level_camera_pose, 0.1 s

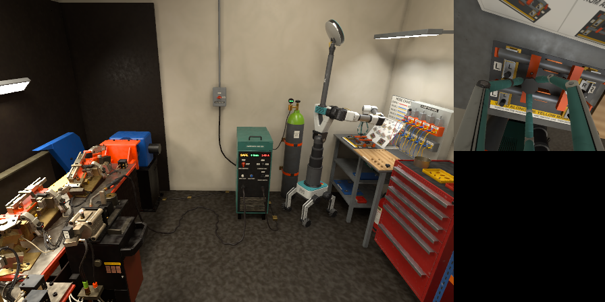R 1549 889 2835, 1 100 1, -29 1 -96, 32, tips 0 -21 199, 21 9 199, -20 11 199. Base. Camera 1830, 0 36 93, 100 0 0
R887722959501600501471501404032t500500500i500500500m500500500 B500500500

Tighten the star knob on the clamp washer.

R887722958500600501419500442017t500529489i458484482m536479483
